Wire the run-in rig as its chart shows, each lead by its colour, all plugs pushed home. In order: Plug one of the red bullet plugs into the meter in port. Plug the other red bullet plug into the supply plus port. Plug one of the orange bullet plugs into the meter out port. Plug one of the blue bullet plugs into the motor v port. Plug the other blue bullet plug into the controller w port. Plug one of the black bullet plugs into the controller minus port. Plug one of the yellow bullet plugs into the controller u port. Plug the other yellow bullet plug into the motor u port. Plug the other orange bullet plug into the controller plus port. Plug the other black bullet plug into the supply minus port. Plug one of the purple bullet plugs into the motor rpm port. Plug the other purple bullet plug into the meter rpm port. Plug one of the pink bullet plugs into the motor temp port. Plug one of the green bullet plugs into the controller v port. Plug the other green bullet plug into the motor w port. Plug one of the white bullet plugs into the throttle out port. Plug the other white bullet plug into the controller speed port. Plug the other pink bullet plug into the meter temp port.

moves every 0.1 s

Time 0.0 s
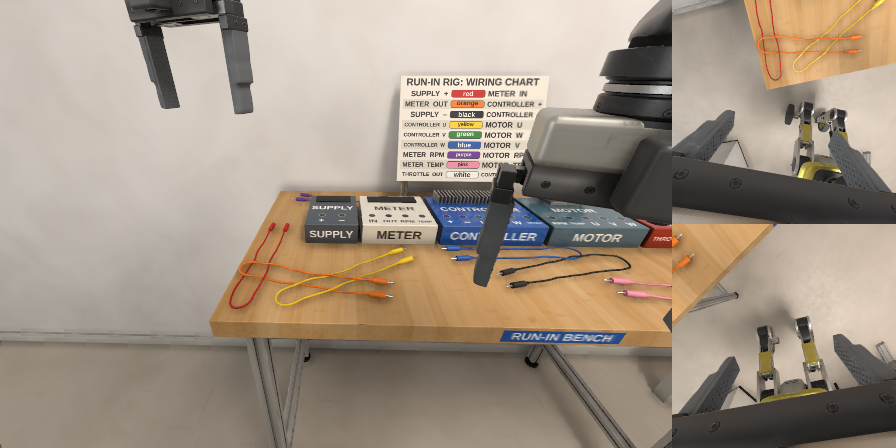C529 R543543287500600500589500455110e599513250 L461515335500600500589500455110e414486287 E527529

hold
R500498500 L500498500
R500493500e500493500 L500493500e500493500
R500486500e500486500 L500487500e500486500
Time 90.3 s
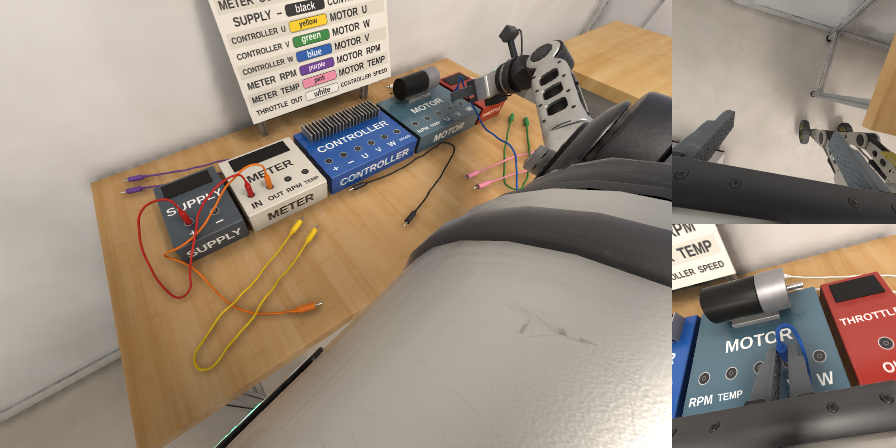C555 R576601418458564564584500554011e582571313 L376573203489598517583500556110e410557139 E457554

hold
hold
hold
hold
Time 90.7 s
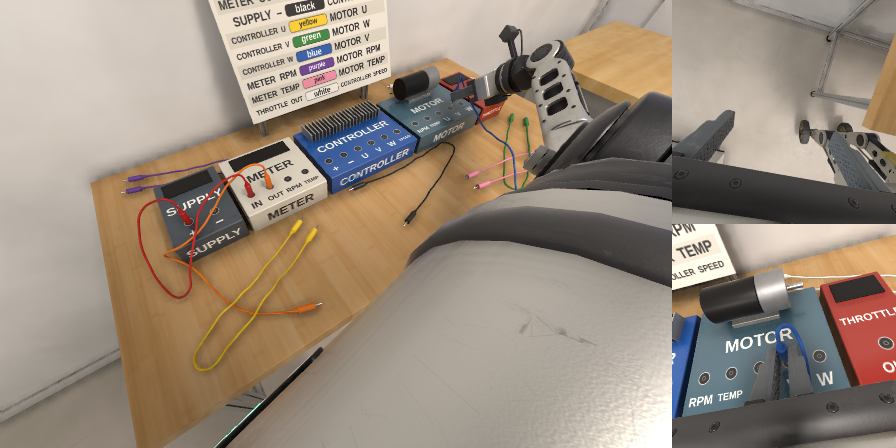C555 R576601418458564564584500554011e582571313 L376573203489598517583500556110e410557139 E457554

hold
hold
hold
hold
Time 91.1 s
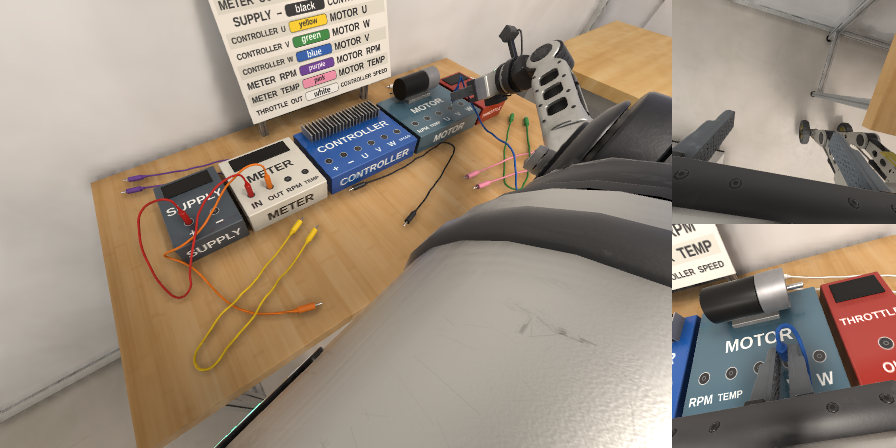C555 R576601418458564564584500554011e582571313 L376573203489598517583500556110e410557139 E457554

hold
hold
hold
hold
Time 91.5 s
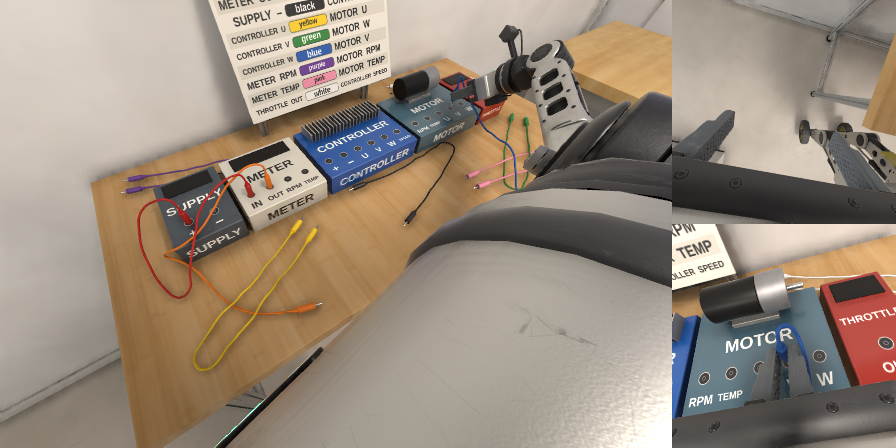C555 R576601418458564564584500554011e582571313 L376573203489598517583500556110e410557139 E457554

hold
hold
R500490500
R500478500
R500466500
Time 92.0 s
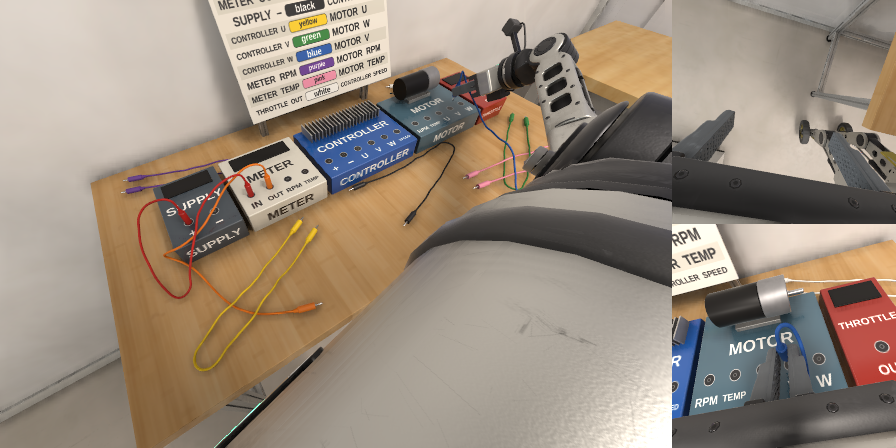C555 R576597418458564565584500554011e583570313 L376573203489598517583500556110e410557139 E457554

R500460500
R500456500
R500455500
R501454498
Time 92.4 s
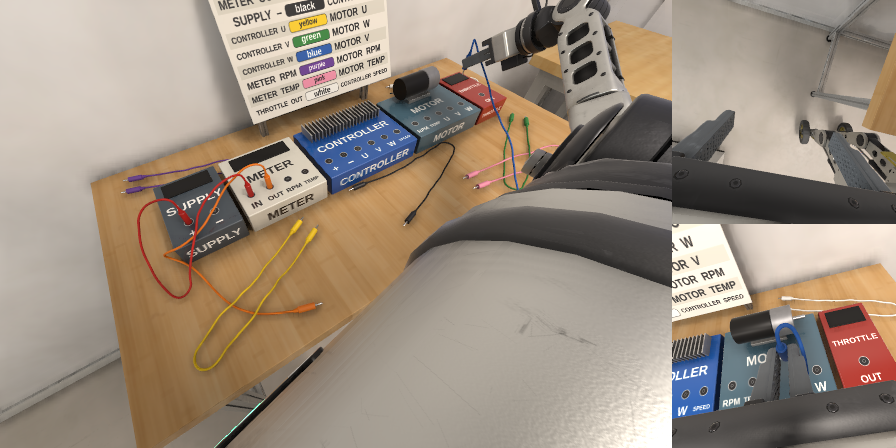C555 R577579418458564565584500554011e586563314 L376573203489598517583500556110e410557139 E457554

R502454494
R505456484
R508460474499500500500
R512464466
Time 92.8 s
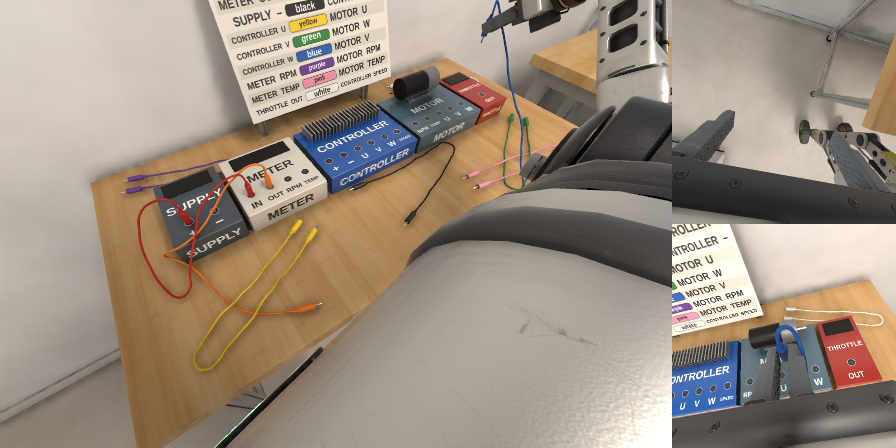C555 R578562413458564565584500554011e589559314 L376573203489598517583500556110e410557139 E457554

R514467460500500500500
R514467459
R511463462501500501500
R507458467503500502500
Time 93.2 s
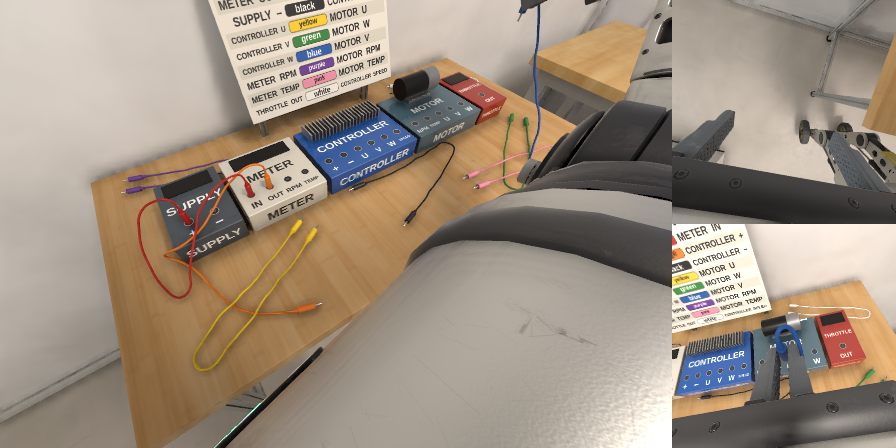C555 R584544395458563565584500554011e591561311 L376573203489598517583500556110e410557139 E457554

R503453472504500503500
R500449478505500503500
R497447482506500504500
R495446484507499505500
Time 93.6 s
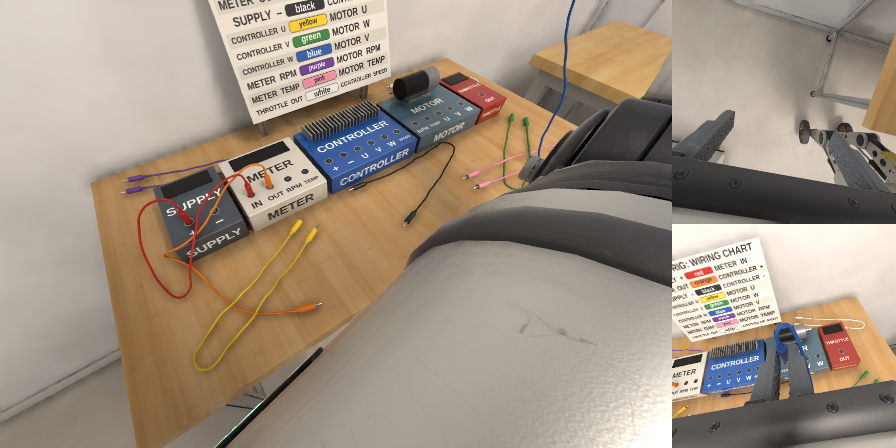C555 R585526386457558569585500553011e592554313 L376573203489598517583500556110e410557139 E457554

R494445485507499505500
R494445485507500504500
R493446485507500504500
R489447484507499505500
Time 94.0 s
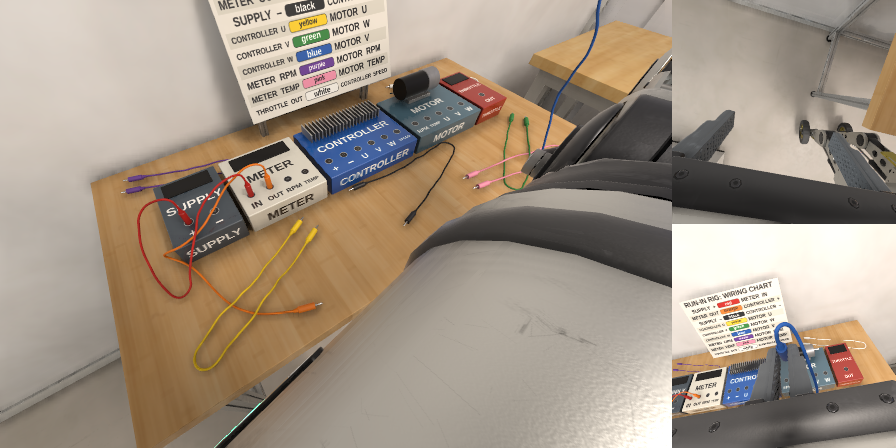C555 R582500378452546575584500554011e593542317 L376573203489598517583500556110e410557139 E457554

R483449482507498505500
R474455481506497504500
R465463480504495503500
R456473479503493502500
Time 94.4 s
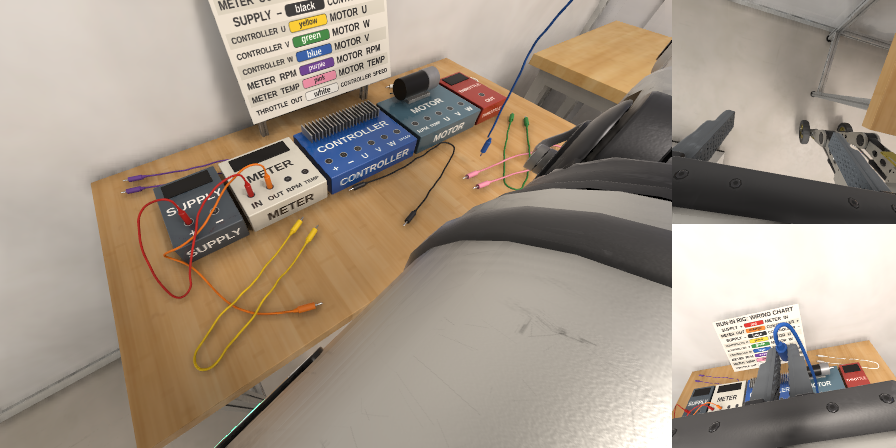C555 R571480370446537576582500558011e593531318 L376573203489598517583500556110e410557139 E457554

R451481479502492501500
R448488480501491501500
R447494481500490501500
R446497480500490500500
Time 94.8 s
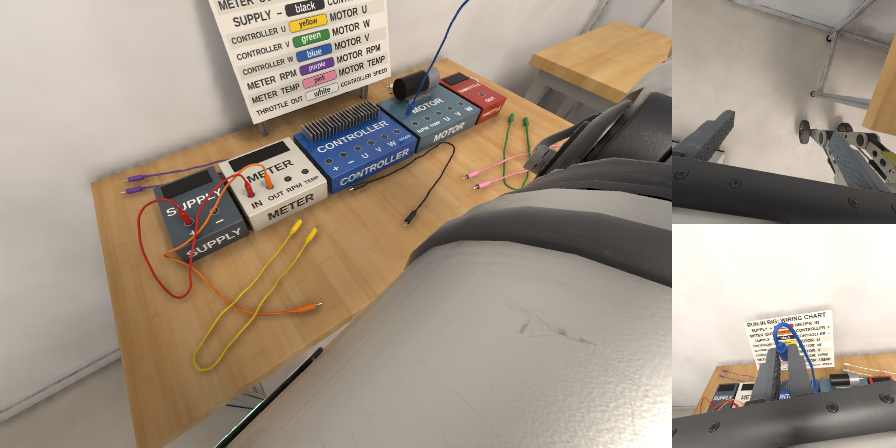C555 R549474361437535570574500567011e592527318 L376573203489598517583500556110e410557139 E457554

R446499480500490500500
R446501479500490500500
R447502478500489501500
R447504477500489501500
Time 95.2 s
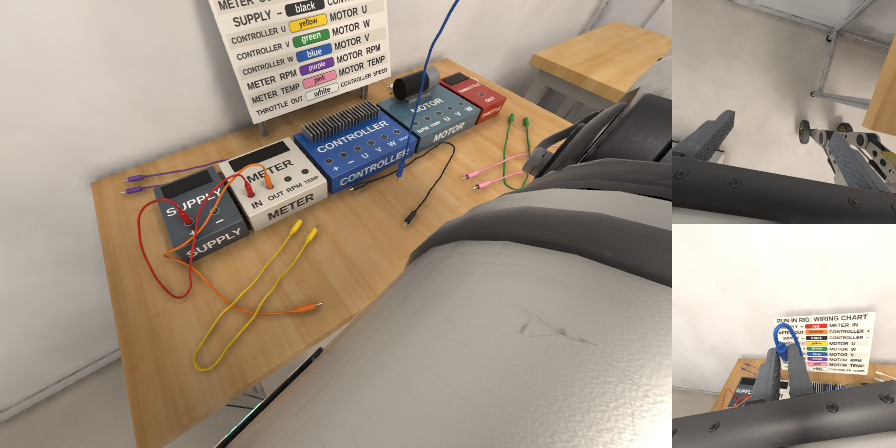C555 R529474353429535561565500576011e591523319 L376573203489598516583500556110e410557139 E457554

R448505477500489500500
R450506478500490500500e494489504
R454507479500490500500e492489505
R464506484500492500500
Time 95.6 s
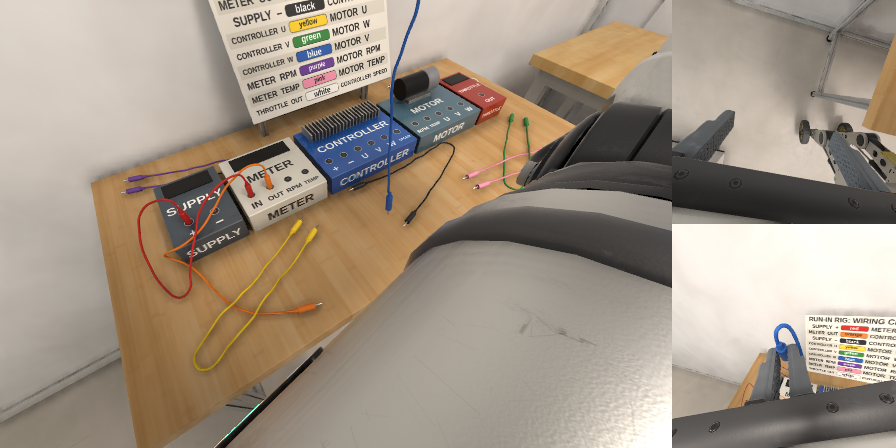C555 R505477343420535549552500585011e589518320 L376573203489598516583500556110e410557139 E457554

R477503489500495501500
R489501495500497501500
hold
R500500501
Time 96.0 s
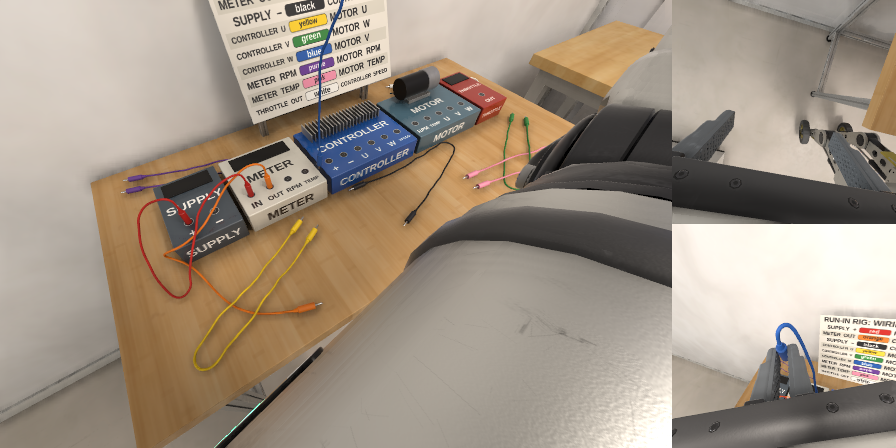C555 R499478340417535544548501588011e588516320 L376573203489598517583500556110e410557139 E457554

hold
hold
hold
hold
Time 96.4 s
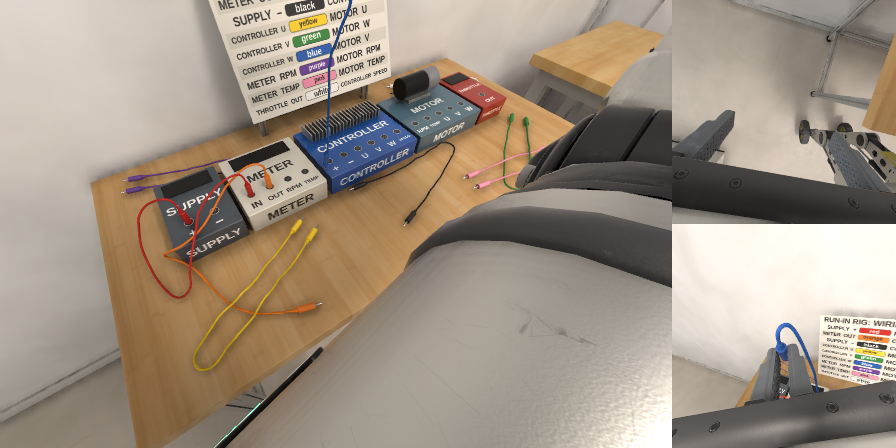C555 R499478340417535544548501588011e588516320 L376573203489598517583500556110e410557139 E457554

hold
hold
hold
hold
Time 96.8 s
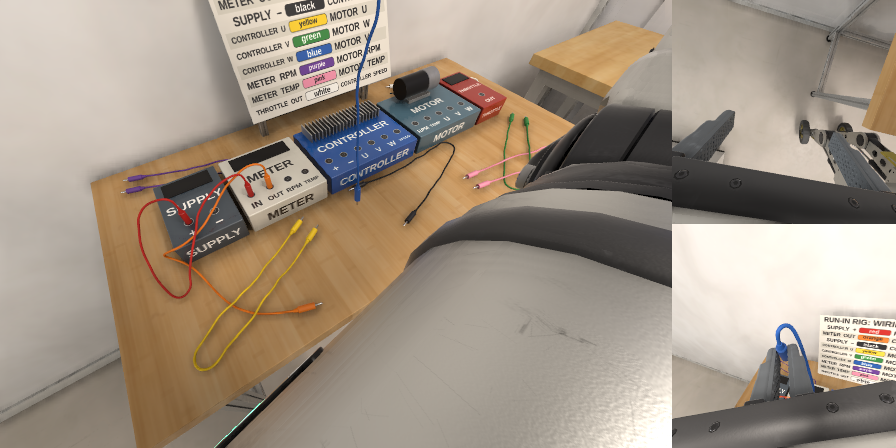C555 R499478340417535544548501588011e588516320 L376573203489598517583500556110e410557139 E457554

hold
hold
hold
hold
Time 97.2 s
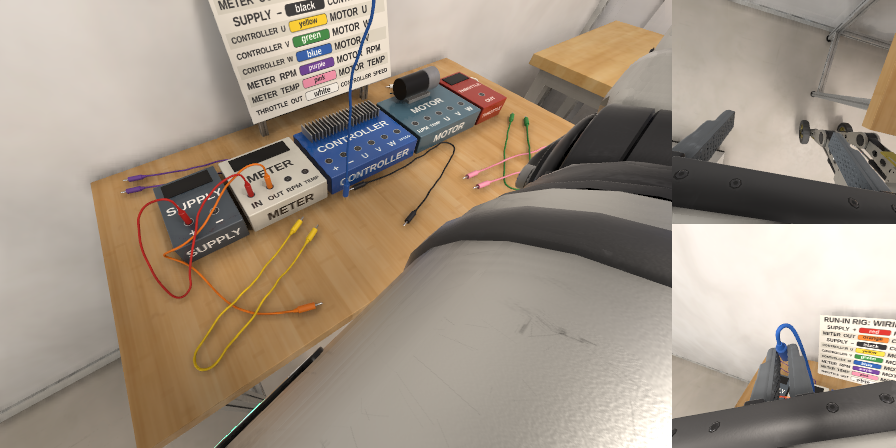C555 R499478340417535544548501588011e588516320 L376573203489598517583500556110e410557139 E457554

hold
hold
hold
hold
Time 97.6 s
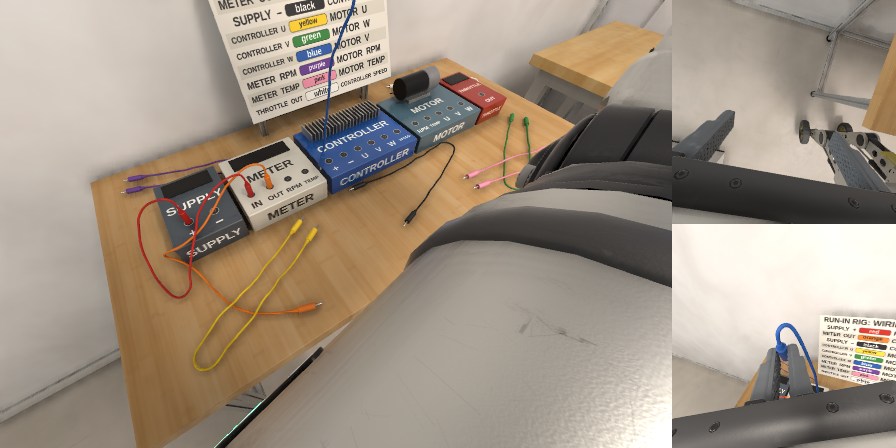C555 R499478340417535544548501588011e588516320 L376573203489598517583500556110e410557139 E457554

hold
hold
hold
hold
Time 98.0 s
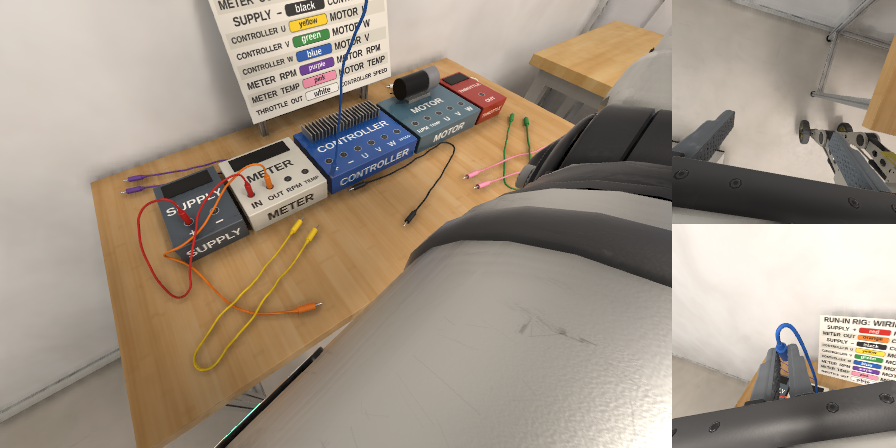C555 R499478340417535544548501588011e588516320 L376573203489598517583500556110e410557139 E457554

hold
hold
hold
hold
